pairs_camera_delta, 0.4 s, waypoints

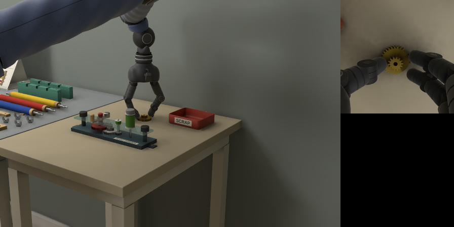R -95 -8 1668, -2 96 28, -98 4 -20, 31, tips 0 -27 176, 15 26 178, -15 26 178. Base. Camera 506, 2 -96 -29

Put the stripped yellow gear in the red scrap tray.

position x=+0 y=+7 z=+2 rotation rx=+0.1 ry=+0.0 rz=+0.0 grip=+1 thumb thumb_x=+0 thumb_y=-1 thumb_z=+0 index index_x=+0 index_y=+0 index_z=+0 middle middle_x=+0 middle_y=+1 middle_z=+0 | base forward=+0 left=+0 turn_left=+0.0
